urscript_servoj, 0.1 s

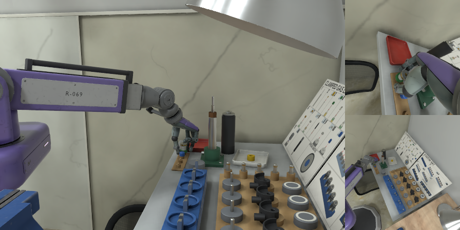R joints -32 81 38 3 -44 -4, 567 348 19, 0 0 -100, 82 57 0, 37, tips 15 21 122, 24 74 123, 6 73 123, -8 31 78, -18 32 70. Torso joints 610. Camera 409 -803 392, 10 97 -21, 99 -10 -1
servoj([-0.5577, 1.4135, 0.038, 0.0453, -0.7707, -0.0774])
rq_move(152)
set_thumb([0.015, 0.021, 0.122])
set_index([0.024, 0.074, 0.123])
set_middle([0.006, 0.073, 0.123])
set_ring([-0.008, 0.031, 0.078])
set_little([-0.018, 0.032, 0.070])
set_torso([0.610])

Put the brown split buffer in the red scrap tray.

servoj([-0.5570, 1.4230, 0.037, 0.0455, -0.7802, -0.0778])
rq_move(151)
set_middle([0.006, 0.072, 0.123])
set_ring([-0.008, 0.031, 0.077])
set_little([-0.018, 0.033, 0.071])
